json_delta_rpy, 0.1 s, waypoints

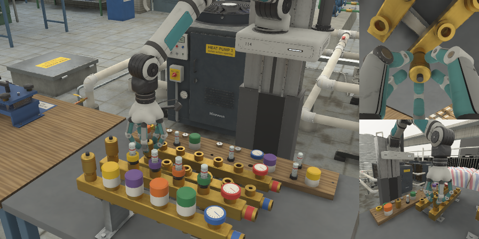R 728 -167 136, 0 1 -100, 98 -19 0, 41, tips 0 -28 147, 27 -9 146, 17 23 146, -17 23 146, -28 -9 146. Base. Camera 1520 390 712, -78 -43 -45, -49 87 0

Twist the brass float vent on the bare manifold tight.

{"arm": {"position": {"x": -0.2, "y": 0.6, "z": 0.6}, "rotation": {"roll": -0.2, "pitch": -0.1, "yaw": 15.2}, "thumb": {"thumb_x": 0.0, "thumb_y": 0.1, "thumb_z": 0.0}, "index": {"index_x": -0.2, "index_y": 0.0, "index_z": 0.0}, "middle": {"middle_x": 0.4, "middle_y": 0.5, "middle_z": 0.0}, "ring": {"ring_x": 0.1, "ring_y": -0.1, "ring_z": 0.0}, "little": {"little_x": -0.1, "little_y": -0.2, "little_z": -0.3}}, "base": {"forward": -0.4, "left": 0.6, "turn_left": 0.0}}
